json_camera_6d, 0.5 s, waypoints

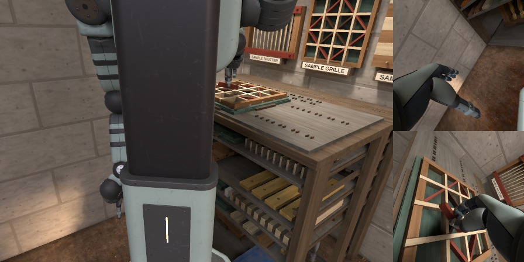R 134 -195 1025, 1 90 44, 6 -44 90, 3, tips 13 32 104, 20 48 105, 5 47 105, -8 36 46. L -305 296 955, -5 89 46, 35 45 -82, 81, tips 13 10 103, 18 -89 104, 3 -89 105, -11 -90 102. Base. Camera 1150, 3 -92 -40
{"right": {"position": [0.134, -0.195, 1.025], "rotation": [-0.998, -0.014, 0.060, 0.060, -0.442, 0.895], "gripper": 0.003, "thumb": [0.013, 0.032, 0.104], "index": [0.020, 0.048, 0.105], "middle": [0.005, 0.047, 0.105], "ring": [-0.008, 0.036, 0.046]}, "left": {"position": [-0.305, 0.296, 0.955], "rotation": [0.936, -0.118, 0.333, 0.349, 0.450, -0.822], "gripper": 0.081, "thumb": [0.013, 0.010, 0.103], "index": [0.018, -0.089, 0.104], "middle": [0.003, -0.089, 0.105], "ring": [-0.011, -0.090, 0.102]}, "base": [0.000, 0.000, 0.000]}

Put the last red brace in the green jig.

{"right": {"position": [0.115, -0.180, 1.021], "rotation": [-0.994, -0.045, 0.096, 0.106, -0.443, 0.890], "gripper": 0.000, "thumb": [0.015, 0.052, 0.096], "index": [0.018, 0.039, 0.101], "middle": [0.005, 0.039, 0.101], "ring": [-0.008, 0.035, 0.047]}, "left": {"position": [-0.305, 0.296, 0.955], "rotation": [0.936, -0.116, 0.333, 0.349, 0.450, -0.822], "gripper": 0.081, "thumb": [0.013, 0.010, 0.103], "index": [0.018, -0.089, 0.104], "middle": [0.003, -0.089, 0.105], "ring": [-0.011, -0.090, 0.102]}, "base": [0.000, 0.000, 0.000]}
